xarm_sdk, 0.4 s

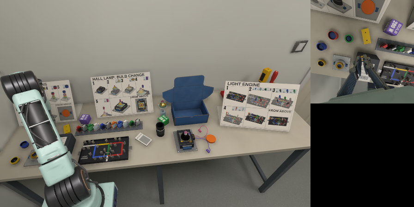R 514 321 155, -1 1 -100, 43 -90 -1, 8. Base. Camera -201 -284 896, 73 -3 -68, -9 -99 -5
arm.set_servo_cartesian([514.2, 321.0, 154.8, -179.2, 0.4, 25.7])
arm.set_gripper_position(49)
base.move(0.0, 0.0, 0.0)

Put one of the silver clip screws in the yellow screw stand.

arm.set_servo_cartesian([562.7, 315.4, 96.3, -179.2, 0.6, 25.2])
arm.set_gripper_position(36)
base.move(0.0, 0.2, 0.0)
